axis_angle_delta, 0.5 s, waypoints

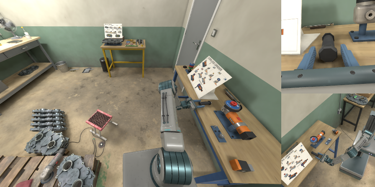R 490 -495 19, -4 -100 0, -100 4 -1, 55. Base. Camera 5 139 704, 71 -10 -70, -14 -99 0

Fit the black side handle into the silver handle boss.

position: -0.3 0.2 2.5; rotation: 0.97 -0.14 0.20 0.1; gripper: 0.1
base: 0.0 0.0 0.0
